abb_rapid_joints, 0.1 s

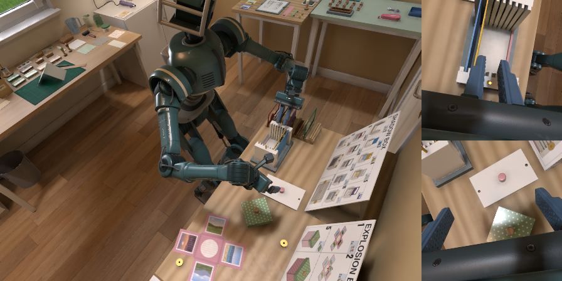R joints 52 47 -24 81 -92 101 -54, 529 -302 194, 14 56 -82, 97 -24 -1, 110. L joints 56 24 -48 102 -101 87 -27, 452 4 163, 0 -57 -82, -100 -1 1, 18. Torso joints 396. Base. Camera 729 -748 1011, -44 46 -77, 81 58 -12
T_ROB_R: MoveAbsJ [52.2,46.9,-23.6,81.1,-92.2,100.5,-54.4], vmax, fine, tool0;
T_ROB_R: g_MoveTo 110.0;
T_ROB_L: MoveAbsJ [55.8,24.4,-48.3,101.9,-101.4,87.4,-26.6], vmax, fine, tool0;
T_ROB_L: g_MoveTo 17.6;
Set_torso [395.7];
Set_base [0.0,0.0,0.0];

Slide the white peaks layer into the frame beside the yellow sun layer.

T_ROB_R: MoveAbsJ [52.2,46.9,-23.6,81.2,-92.3,100.5,-54.4], vmax, fine, tool0;
T_ROB_L: MoveAbsJ [52.5,32.5,-45.6,108.5,-97.5,88.9,-27.3], vmax, fine, tool0;
Set_base [-0.1,-0.1,0.0];
